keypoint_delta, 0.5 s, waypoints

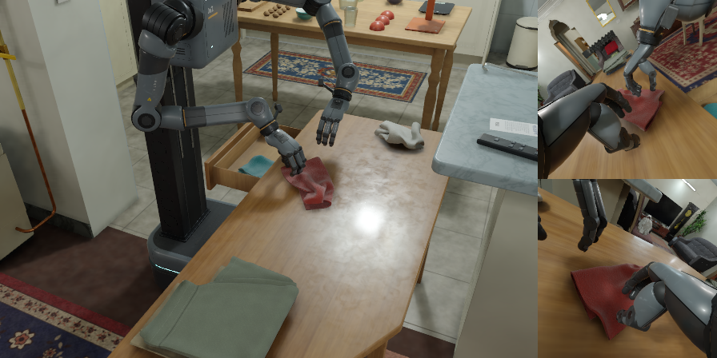R 66 900 1375, 15 99 6, 71 -7 -70, 31, tips 16 23 123, 26 71 125, 6 70 124, -15 69 121. L 174 850 1470, -16 98 -13, 34 18 92, 44, tips 16 -17 124, 26 -77 125, 6 -77 124, -15 -77 121. Base. Camera 1657, -1 57 82, 100 1 0

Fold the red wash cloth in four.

R500511500490501510509499491t501494501i500507500m500507500r499508500 L500500500501501504498499496t500500500i500500500m500500500r500500500 B500500500
